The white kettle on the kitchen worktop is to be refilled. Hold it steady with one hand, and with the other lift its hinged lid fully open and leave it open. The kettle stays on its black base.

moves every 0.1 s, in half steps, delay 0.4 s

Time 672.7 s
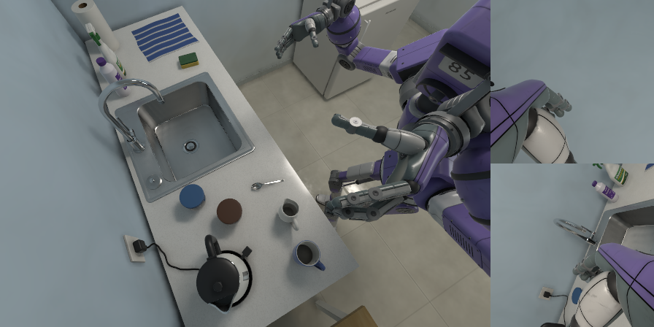C565 R528626407474503404409534526096t515488623i521606624m504606625r487607622e600682458 L523566283401499514514496599096t515512623i521394624m504394625r487393622e602598241

hold
Lm500502500
Li498500500m500519499r500511501
Li496500500m500544485r500542494
Li495500500m502554462r502563467
Lm502540457r503549448
Li498500500m502516470r502522457
Lr501502478
Lm500501494r500500492
Li500501500m500500496
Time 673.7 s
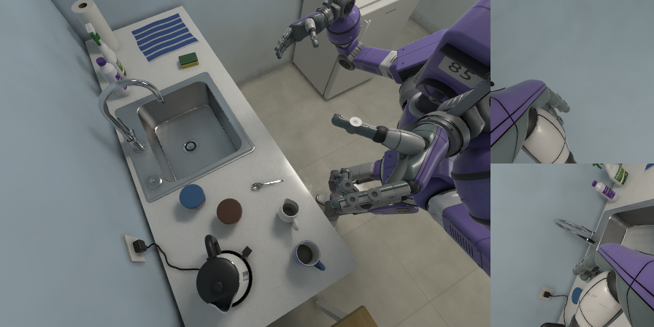C565 R528626407474503404409534526096t515488623i521606624m504606625r487607622e600682458 L523566283401499514514496599076t515512623i517395624m505448598r488451601e602598241

L487500503500500498500t500494501i500506501m500500497
L466500506500500492500t500489501i500511501
L437506511501498486500t500488501i500514501
L413514518503498480500t500487500i500514500
L401528519502496476500t500488500i500513500
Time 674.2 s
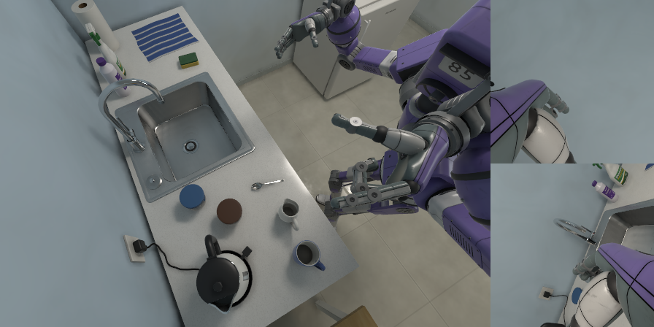C565 R528626407474503404409534526096t515488623i521606624m504606625r487607622e600682458 L523566283401499514514496599071t515512623i515396624m506456575r490460566e602598241

L401540517502496476500t500487500i500506500
L408552512502494476500t500494500i500505500
L415562510501494478500t500496500
L424574506501494478500t500497500i500506500m500500499
L435582504501494480500t501484498i501517498m500500497r500499498e442506519
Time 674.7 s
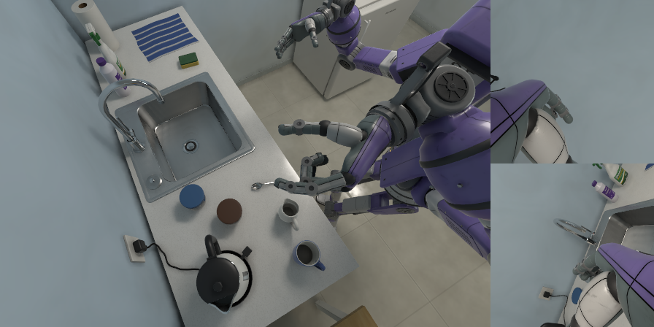C565 R528626407474503404409534526096t515488623i521606624m504606625r487607622e600682458 L504571286402515512511493599041t515492624i515417625m506456575r490460566e595589249

L444586501501492480500t500499500i500502500m500501500r500499500e434520508
L447592497501492480500i499494500m500500501e438524507
L456594495500492482500r500500501e452518511
L460598494500492484500
L467598492499492485500
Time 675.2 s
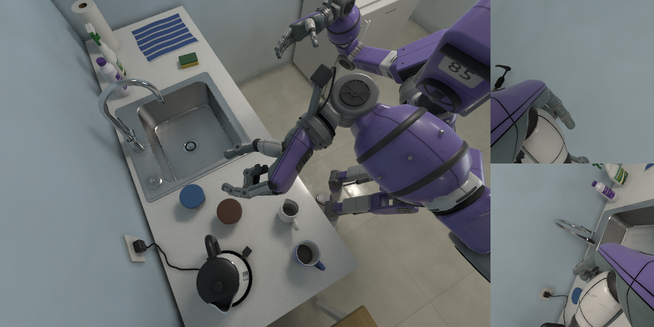C565 R528626407474503404409534526096t515488623i521606624m504606625r487607622e600682458 L484590288406535506503490599021t516479624i516430624m506456573r490460565e581585258

L470600488499494485500
L474602487498494485500
L479602486498492485500
L483602487498492485500
L483604485499492485500e459532506
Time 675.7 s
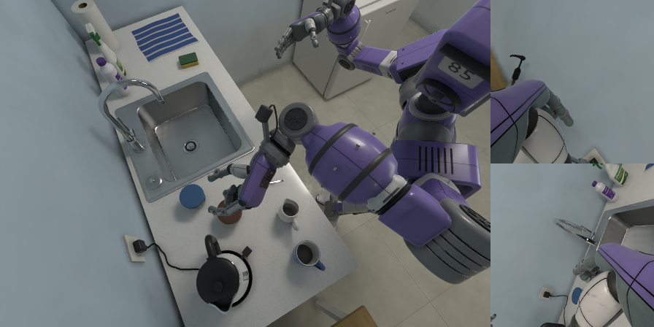C565 R528626407474503404409534526096t515488623i521606624m504606625r487607622e600682458 L474613286412547500495490599032t515485624i515421625m506456574r490459566e568590261

L485602484499494487500
L488602481497494487500
L493604480497492487500
L495604480497492489500
L495602480497494489500
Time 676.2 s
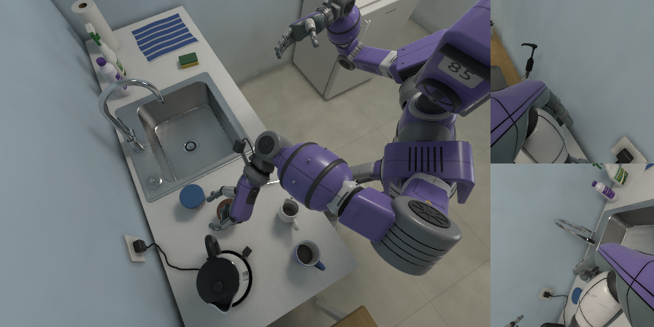C565 R528626407474503404409534526096t515488623i521606624m504606625r487607622e600682458 L468641283419559494487492599032t515485624i515421625m506456574r490459566e557596264

L495604478497494489500e463548507
L497590481496494491500e467556498
L500570484498496491500e476548496
L500544490499498496500e485528501
Le494512500
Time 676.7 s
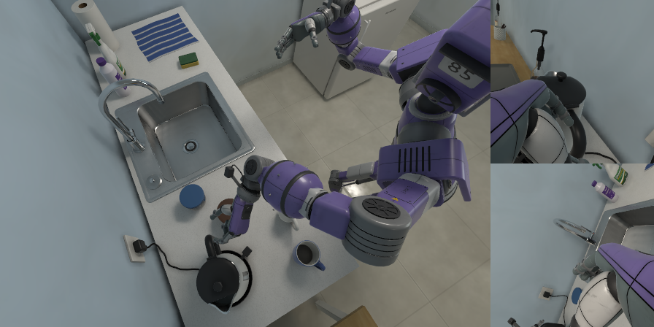C565 R528626407474503404409534526096t515488623i521606624m504606625r487607622e600682458 L466671277428568486479498598032t515485624i515421625m506456574r490459566e547605267

L500502500500500500500
hold
Lt500498500
L490510498t500494500i500505500
L475526494
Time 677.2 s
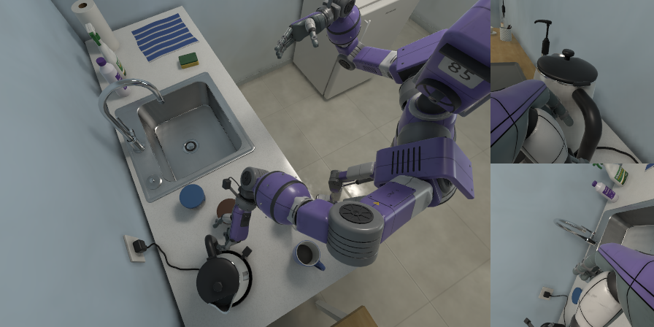C565 R528626407474503404409534526096t515488623i521606624m504606625r487607622e600682458 L466684274431570483476500597032t515485624i515421625m506456574r490459566e542614267

L467534494t500495500i500505500
L468530494t500496500i500504500
L477522494t500496500i500504500
L483518496t500496500i500504500
L490510498t500496500i500504500
L496504499t500496500i500504500
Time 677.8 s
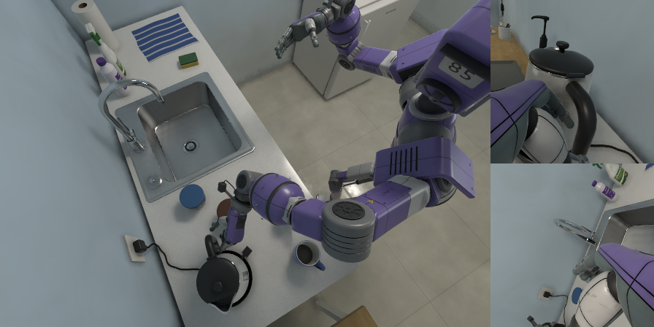C565 R528626407474503404409534526096t515488623i521606624m504606625r487607622e600682458 L463688273431571483476500597025t515480624i515425625m506456574r490459566e539617269

Lt500496500i500504500
Lt500496500i500504500
Lt500496500i500504500
Lt500496500i500504500
Lt500496500i500504500
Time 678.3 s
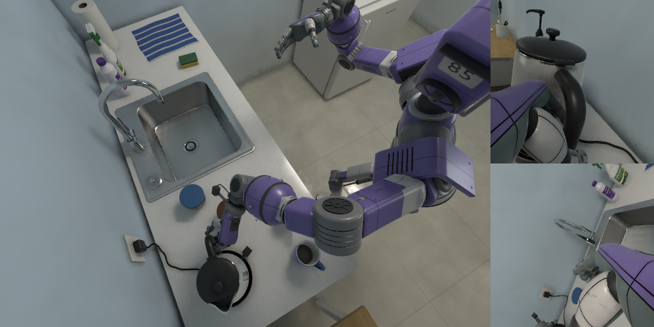C565 R528626407474503404409534526096t515488623i521606624m504606625r487607622e600682458 L458692272431571483476500597016t515474624i515431625m506456574r490459566e537620271

Lt499495500i500504500
Lt499500500i500504500
Li500502500
Lt501484494i502514495m500500498r500500498
L506500501500504500500t503469487i505527488m500500497r500500497
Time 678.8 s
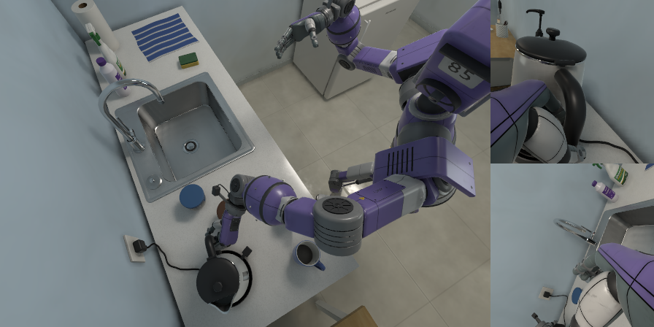C565 R528626407474503404409534526096t515488623i521606624m504606625r487607622e600682458 L458692272431571483476500597007t516469625i515436625m506456574r490459566e537620271

L517500504500512500500t505459479i507536480m500500497r500500497
L533500506500522500500t505462479i507533480m500500497r500500497
L545498509500530500500m500500497r500500497
L551498509500534500500t503463478i506531480m500500497r500500497
L557498504500536500500i506530481m500500497r500500497
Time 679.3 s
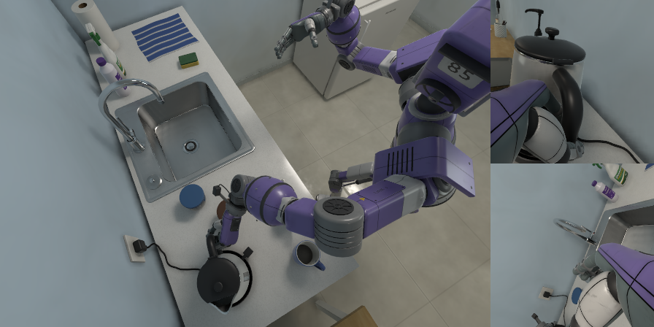C565 R528626407474503404409534526096t515488623i521606624m504606625r487607622e600682458 L458693272431571484477500597000t516464623i516443624m506456572r490459564e537620271

L558498500500538498500m500500497r500499497
L556498497500538498500t503465479r500499497
L554498499498536500500t503465479i506531480m500500498
L553498503498536500500e578538427
L547500520500528500500m500501499r500499499e559534447
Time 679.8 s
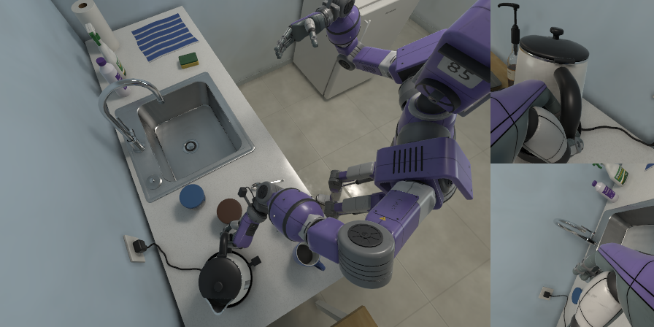C565 R528626407474503404409534526096t515488623i521606624m504606625r487607622e600682458 L470693274429570505508500600000t517459622i517447622m506454566r490459559e547617258

L535500540500516500500
L524498545499506498500
L514500536499502498500
L507500522
hold
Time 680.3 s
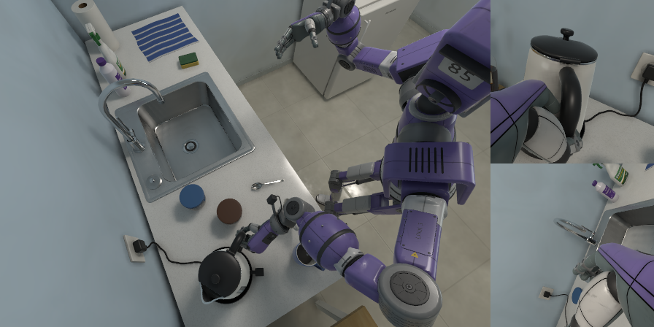C565 R528626406474503404409534526096t515488623i521606624m504606625r487607622e600682458 L483693277434570526537499593000t517458621i518448622m506453563r490458556e565624239

hold
L501498502
hold
hold
R500502498 Lt503468482i506530482m500501500
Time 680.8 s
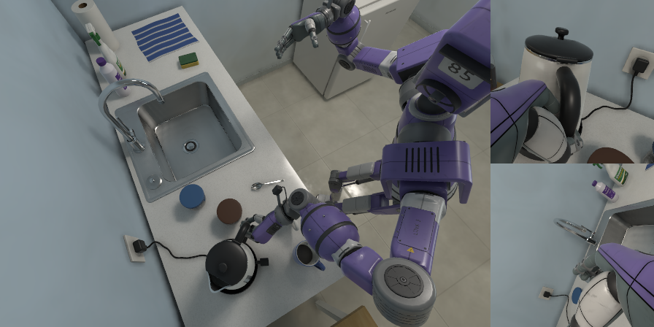C565 R528626406474503404409534526096t515488623i521606624m504606625r487607622e600682458 L486693283434570527538500592000t518457621i518448622m506453563r490457556e563623242

R494508484502498500500t500506501i500494501m500494500r500494500 L502498499t501483493i502515493
R486518466504496501500t500511501i500489501m500488500r500488500 L503496497t500501500i500501500m500500501
R475528442507494504500t500511501i500488501m500488500r500488500 Li500499500m500499500
R467536424509494504500t500512500i500488500m500488500r500488500 Lt500501500i499499500m500499500
R465540417509494504500t500512500i500489500m500488500r500488500 Lt499501499i499499499
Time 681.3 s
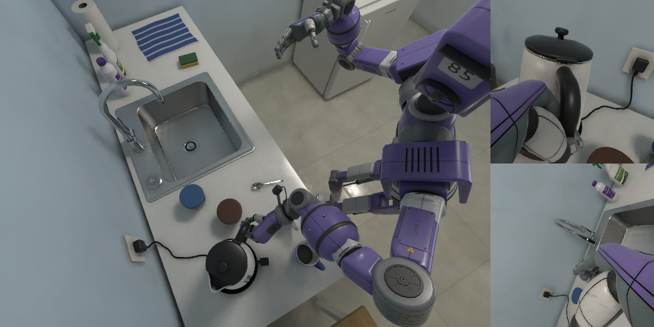C565 R528626406474503404409534526096t515488623i521605624m504606625r487606622e600682458 L486693283435570527538500592000t518458622i518447622m506453563r490457556e563623242

R463542415509492504500t500512500i500489500m500488500r500488500 Lt499503500i499497500m500501501
R465542417509492504500t500506500i500498500m500498500r500495500e462520453 Lt499514501i498487501m500502504r500502504
R464540419509494504500t501520498i500490499m500495499r500497500 L502498499t498524502i497476502m500504506r500501505
R463542415511494505500t500502500i500498500m500497500 L514486493t498522502i498477502m500501504r500501505
R465540417511494505500t501511498i500491499m500493499 L528472488500504500500i499488501m500502506r500501506
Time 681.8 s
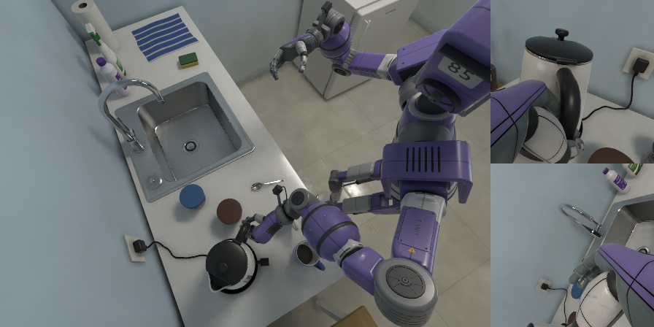C565 R522634391478509403407530523067t515505624i521587626m504588625r488588622e594685452 L486693283435571527538500592000t518460622i518445623m506453563r490457556e563623241

R472534431509494504500t499493500i500503500m500500501 L537464482500508500500i500498500m500500505e560482474
R480526448505496503500i500503500m500501500 L539464477500510500500i500501500e560448490
R482522458505496503500t499492501 L538464472500510500500r500500501e563424503
R477526451505496503500 L538460462500514500500m500500501r500500501e577408513
R473532436507494504500 L543454443500520500500e607406518
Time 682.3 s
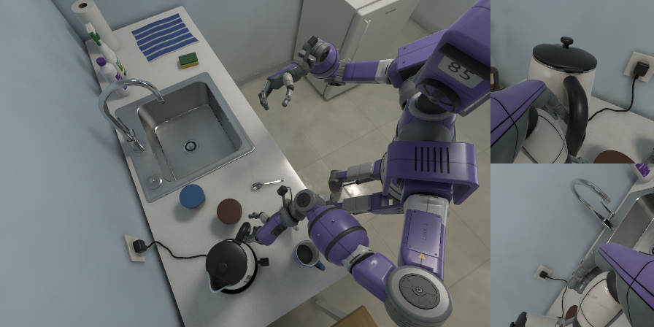C565 R512646367485517403405523519041t516521623i521576625m504578625r488581622e584688440 L490689282435571528540500592033t515486624i515419625m506457571r490460564e568623238

R468538420509492504500 L545446420500526500500e637430511
R466542413513492505500e466488463 L536446406500528498500e638464508
R466542413513492505500e463466483 L518448402500528498500e607484508
R465544415511492505500e461454492 L498452401500530498500e556482514
R465542417511492505500e463460476 L479454404500530500500
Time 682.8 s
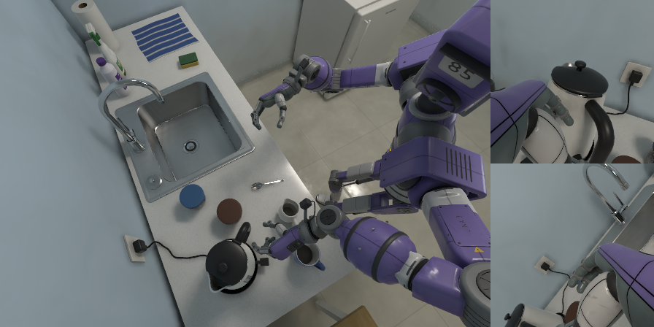C565 R506654352490523403403519515052t515513624i521580625m504580625r488581622e579690431 L501678271440570537553500585034t515487624i515420625m506456574r490460566e588604239

R466542420513492505500 L456456411500530500500
R467544416513492505500 L437458421500532500500e406466528
R468544414513490507500 L418462439500536502500e384492519
R470544414515490508500e471476435 L409468461500538502500e383522506
R472546413517490508500e465454444 L413480485500538500500e388538503
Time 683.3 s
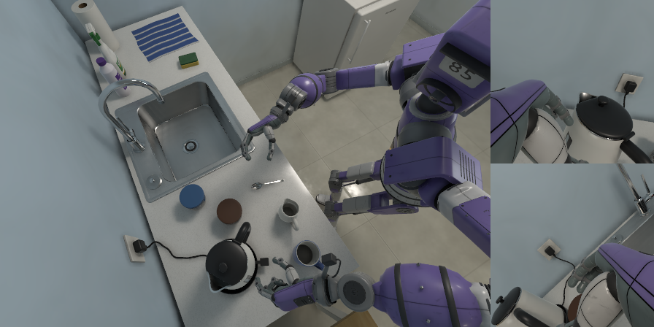C565 R498664332496532405401514509052t515513624i521580625m504580625r488581622e569683424 L503666249450571550571500571034t515487624i515420625m506456574r490460566e609597242

R474544413517488508500e462432445 L425490504500536500500e397544507
R478546414518486509500e464424437 L441500520501536502500e411546509
R484542424518486509500e474430432 L460508527501534502500e430542507
R490532442517488506500e484446440 L480514524500528502500e453534507
R495520464513492505500e492464459 L492512517500518502500e472522503
